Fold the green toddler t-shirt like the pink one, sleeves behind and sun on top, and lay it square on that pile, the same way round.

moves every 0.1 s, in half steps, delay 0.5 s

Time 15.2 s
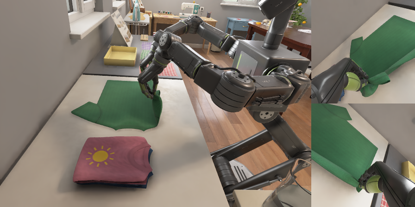C532 R503616500527596502404527496000t513540625i521552626m504551626r487547621l472549609e564551557 L505601424526597501597474504000t515461625i523451625m504454626r487453622l473451609e559561363

R486502499502500484500 L462516497500500493500
R487504498502500484500 L464518499501500491500
R487506498502500484500 L467522498501500491500
R488506499502500484500 L471524499501500491500
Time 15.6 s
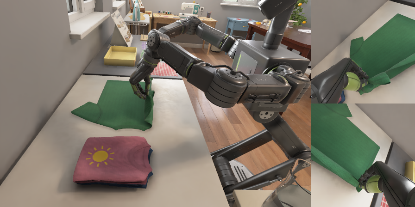C532 R500616500537593502407537496000t513540625i521552626m504551626r487547621l472549609e560552553 L498603424531595501595469505000t515461625i523451625m504454626r487453622l473451609e556562369

R490504500501500486500 L475524497499500492500
R491504499501500486500 L480524498499500492500
R494506498501500486500 L484524498500500493500
R497506498501500486500 L487526498500500493500
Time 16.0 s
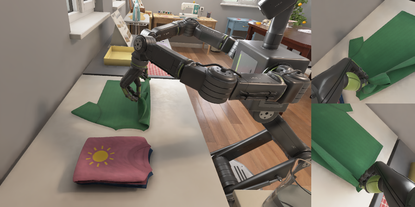C532 R497617500548588502412548496000t513540625i521552626m504551626r487547621l472549609e555554546 L489607423538593502592462505000t515461625i523451625m504454626r487453622l473451609e553564377

R498504499501500486500 L491526499500500493500
R498504499501500488500 L496522499500500493500
R500504500500500490500 L498518499501500496500
R503504500500500490500 L501516498500500497500
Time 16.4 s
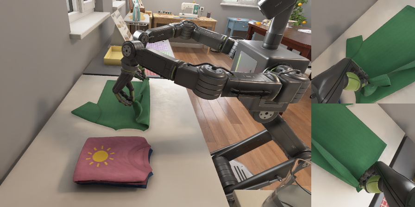C532 R495618500558582503418558497000t513540625i521552626m504551627r487547621l472549609e552557539 L484612423544590502590456504000t515461625i523451625m504454626r487453622l473451609e550566386

L503510500500500497500
R501498498
hold
hold
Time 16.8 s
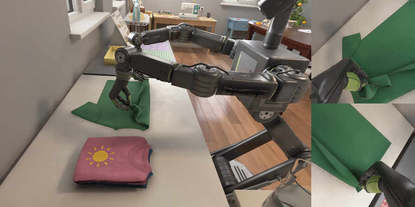C532 R494620499565576503424565497000t513540625i521552626m504551627r487547621l472549609e549560533 L482618423549587502587451504000t515461625i523451625m504454626r487453622l473451609e549568393

hold
hold
hold
R503496500500500503500t505529487i499484493m501492495r500502501l500502500 L501496498500500503500t504471487i497514494m501505496r500498500l499498500
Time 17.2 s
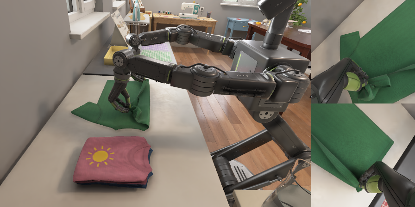C532 R494620499568573503427568497000t513540625i521552626m504551627r487547621l472549609e548561531 L482620423551586502586449504000t515461625i523451625m504454626r487453622l473451609e549569395

R501496498500500507500t503512494i500500499m500503498r500508501l499509501 Lt502488495i498499500m500494499r500493500l498490501
R500494500500500510500t502490499i500512500m500514499r499517501l499520501 L501496498501500506500t501508499i499487500m500484500r499484500l498482501
R498494499501500513500t501482500i499515500r500519500l500521500 L500494500500500507500t501517500i499484499m501481501r500483500l500483500
R498494499501500513500t501479501i499516500m500513500r500514500l501513499e508486513 L500494497500500507500t500520501i499483499m501486500
R498494499501500513500t500489500i500509499r501508499 L498494499501500508500t500511501i499490500m500491500r501491500l501494499
R498492499499500514500t500497500i500503499 L498494499501500508500t500503500i500496500l501495499
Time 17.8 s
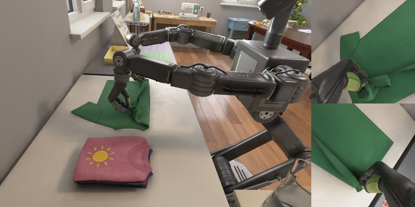C532 R494620499566575503425566497000t514541625i522553626m504553626r487550622l472552610e549561533 L481620423550587502587450504000t514460624i522448626m503451625r488451622l472448610e549569394

R500494497498500513500t500501500r500501500l501501500 L498494499500500507500
R500494500500500510500 L500494497498500506500t500499500
R500494500500500507500 L500496497499500504500
R501496498499500504500
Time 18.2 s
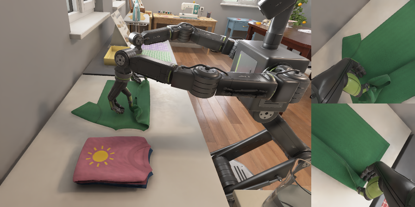C532 R493620499559580503420559497031t515523624i521570626m504569625r487569622l472572609e550558536 L480619423545589502589455504031t515477624i521430625m504432625r488433622l472431610e550569390

hold
hold
hold
hold
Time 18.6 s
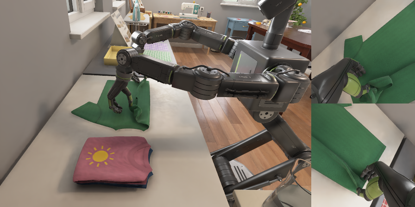C532 R492619499553585503415553496031t515524624i521570625m504570625r487571622l473573609e552556540 L479618423541591501591459504032t515477624i521430625m504430626r488430622l472427609e550569388

hold
L504498498
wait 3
R504490501500500510500 L511488498499500512500
R509484501500500520500 L521480498499500522500
R512480501500500524500 L525476496501500526500i500501500
